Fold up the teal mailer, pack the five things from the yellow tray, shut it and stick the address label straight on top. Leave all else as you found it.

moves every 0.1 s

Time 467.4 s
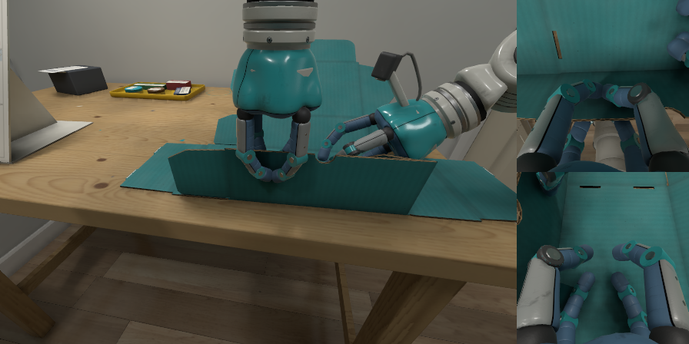C533 R526542317422562509551555566030t500478623i522500623m500522623r479500623e619506261 L504534305500600500581499559001t500506621i507500622m500492621r493500622e432473310 E509533

hold
Rr499500500
hold
hold
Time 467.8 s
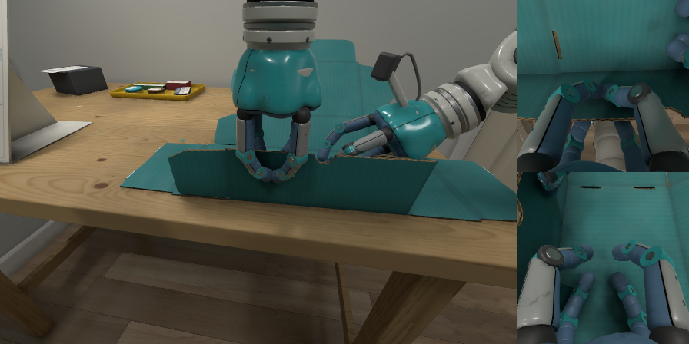C533 R526542317422562509551555566030t500478623i522500623m500522623r479500623e619506261 L504534305500600500581499559001t500506621i507500622m500492621r493500622e432473310 E509533

hold
Rr499500500
hold
hold
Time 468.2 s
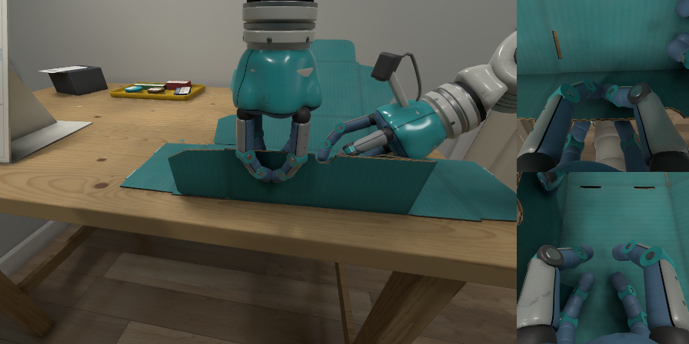C533 R526542317422562509551555566030t500478623i522500623m500522623r479500623e619506261 L504534305500600500581499559001t500506621i507500622m500492621r493500622e432473310 E509533

hold
R500499500
Rr498500500
hold
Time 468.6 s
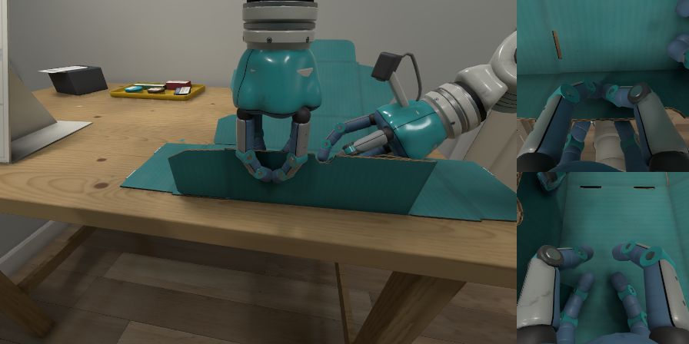C533 R526542317422562509551555566030t500478623i522500623m500522623r478500623e619506261 L504534305500600500581499559001t500506621i507500622m500492621r493500622e432473310 E509533

hold
R501485499t500492500i508500500m500508500r490500500
R502470499t500484500i516500500m500517500r479500500
R503459500t500482500i518500500m500519500r474500499
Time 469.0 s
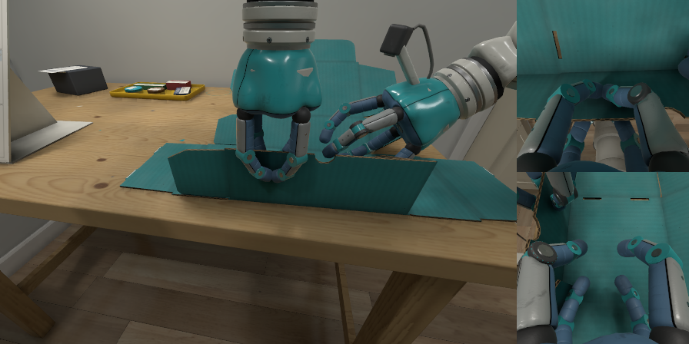C533 R527534316422562509551555566051t500467624i531500624m500531624r466500623e620503261 L504534305500600500581499559001t500506621i507500622m500492621r493500622e432473310 E509533

R507457500r477500498
R522463499r484500497
R538473499500500501500r491500498e522482484
R548483499r496500499
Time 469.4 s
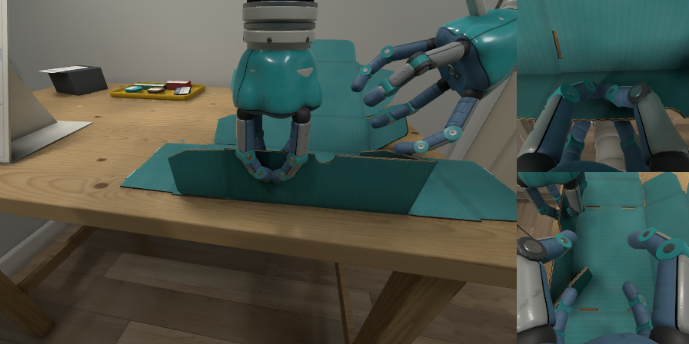C533 R539520316422561509551555566070t500458624i541500624m500541623r448500621e627494259 L504534305500600500581499559001t500506621i507500622m500492621r493500622e432473310 E509533

R553491499500500502500r504500501
R555495499499501502500r509500502
R555497498r510500502 L499507500
R555500495497503502500 L499501503498498500500
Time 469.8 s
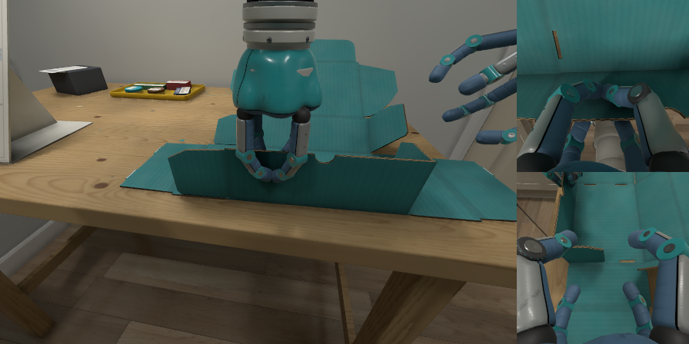C533 R562518316420560510551557564070t500458624i541500624m500542623r455500623e636491248 L504534305500600500581500559001t500506621i507500622m500492621r493500622e432473310 E509533

R554503491494505502500r504500501 L500494507497496500500
R552507486490508503500 L501486510493497500500
R548511482488511503500 L502480508488499500500
R543517481487511503500 L502479508485500500500
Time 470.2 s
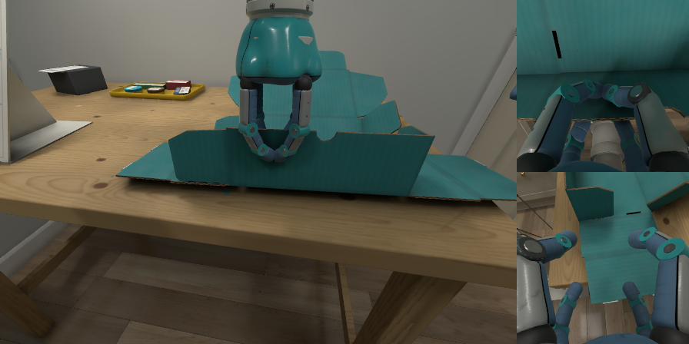C533 R584522310419558512556568548070t500458624i541500624m500542623r458500623e642488235 L505528308500599487579508561001t500506621i507500622m500492621r493500622e432472310 E509533

R538522483488510502500 L503480507484501499500
R526530489492507502500e502504488 L505485502488501499500
R512534494496503501500 L508490496493502499500
R489527500 L506495495497502500500
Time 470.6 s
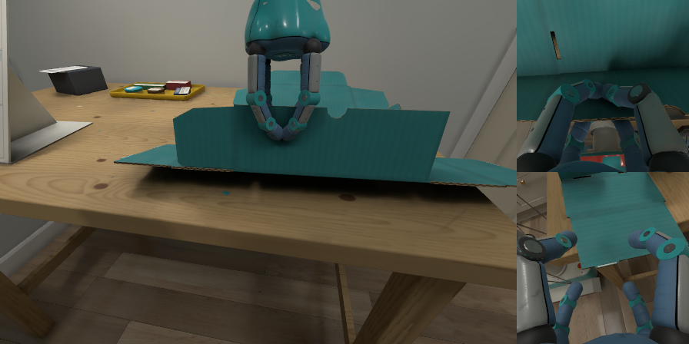C533 R593535306419557513558574536070t500458624i541500624m500542623r458500623e643490228 L507523308501596473580516558001t500506621i507500622m500492621r493500622e435471310 E509533

R471515504
R465504506
R470500505 L500500499
R483499503503499499500 L500505496504500499500
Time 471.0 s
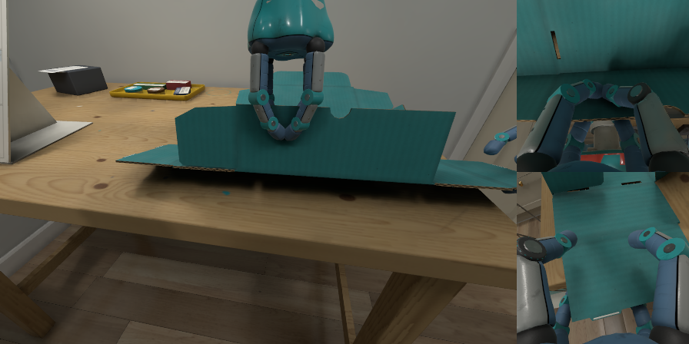C533 R580538308419557512558573536070t500458624i541500624m500542623r458500623e641495232 L508523308501596473580516558001t500506621i507500622m500492621r493500622e436471310 E509533

R493498502506496499500 L500511492509500500500
R499498502509494499500 L499516489513500500500
R500498503511492499500 L500519488516500500500t500477481m500534469r534500467
R500499503512492499500 L499518488514501500500
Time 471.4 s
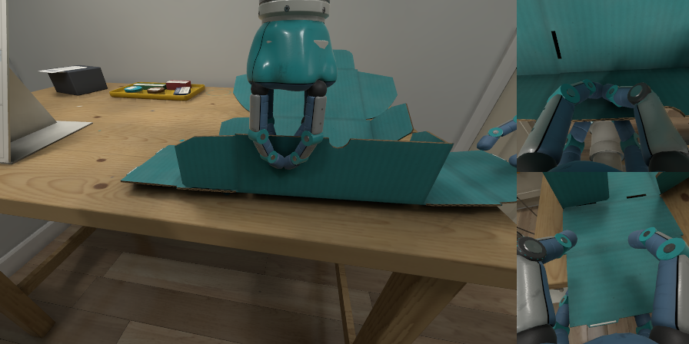C533 R579537310419557512554566551070t500458624i541500624m500542623r458500623e640496233 L507531304500600493580504560001t500506621i507500622m500492621r493500622e435472310 E509533

R500499503511492499500 L500515490511501500500
R500499503509494498500 L500514494
R500498503507496499500r501500500 L499513497
R499498501504497500500 L499511498500501501500
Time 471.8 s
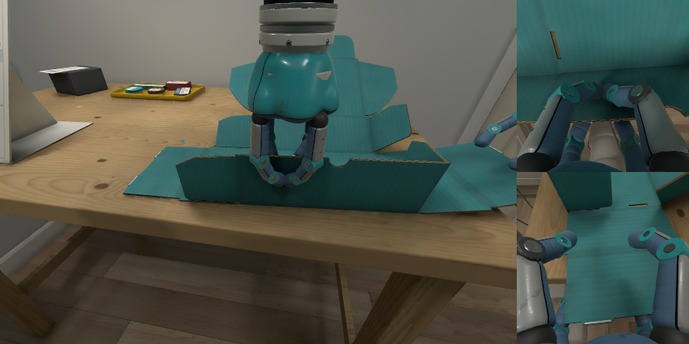C533 R579538311418556513551559563070t500458624i541500624m500542623r457500623e639498235 L508534303501600501580499560001t500506621i507500622m500492621r493500622e436473310 E509533

hold
R500499501r502500500
hold
R500497502
R497490509501498503500 L499509499
